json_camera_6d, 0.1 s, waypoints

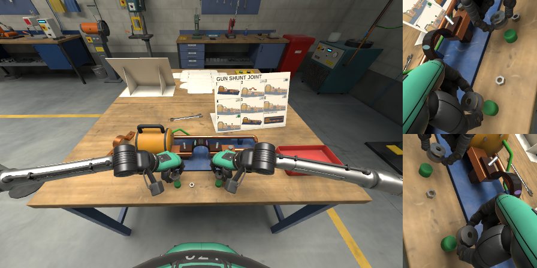R 69 156 511, 0 72 70, -70 -49 51, 16, tips 15 25 124, 15 68 125, 7 45 62, -10 43 56, -22 42 51. L -98 159 508, 1 72 70, -71 50 -50, 17, tips 15 -25 124, 15 -68 125, 6 -45 63, -10 -42 56, -22 -41 51. Base. Head 0 42. Camera 522, 0 -71 -70
{"right": {"position": [0.069, 0.156, 0.511], "rotation": [-0.712, 0.492, -0.502, -0.703, -0.494, 0.512], "gripper": 0.016, "thumb": [0.015, 0.025, 0.124], "index": [0.015, 0.068, 0.125], "middle": [0.007, 0.045, 0.062], "ring": [-0.010, 0.043, 0.056], "little": [-0.022, 0.042, 0.051]}, "left": {"position": [-0.098, 0.159, 0.508], "rotation": [0.709, 0.486, -0.511, -0.706, 0.501, -0.501], "gripper": 0.017, "thumb": [0.015, -0.025, 0.124], "index": [0.015, -0.068, 0.125], "middle": [0.006, -0.045, 0.063], "ring": [-0.010, -0.042, 0.056], "little": [-0.022, -0.041, 0.051]}, "base": [0.000, 0.000, 0.000], "head": [0.001, 0.734]}

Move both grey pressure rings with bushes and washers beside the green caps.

{"right": {"position": [0.070, 0.181, 0.526], "rotation": [-0.701, 0.500, -0.509, -0.713, -0.486, 0.505], "gripper": 0.001, "thumb": [0.016, 0.038, 0.121], "index": [0.017, 0.056, 0.122], "middle": [0.007, 0.045, 0.062], "ring": [-0.010, 0.043, 0.056], "little": [-0.022, 0.042, 0.052]}, "left": {"position": [-0.097, 0.184, 0.522], "rotation": [0.714, 0.481, -0.509, -0.700, 0.504, -0.506], "gripper": 0.002, "thumb": [0.016, -0.036, 0.121], "index": [0.017, -0.056, 0.122], "middle": [0.006, -0.044, 0.063], "ring": [-0.010, -0.043, 0.056], "little": [-0.021, -0.041, 0.051]}, "base": [0.000, -0.001, 0.000], "head": [0.000, 0.729]}
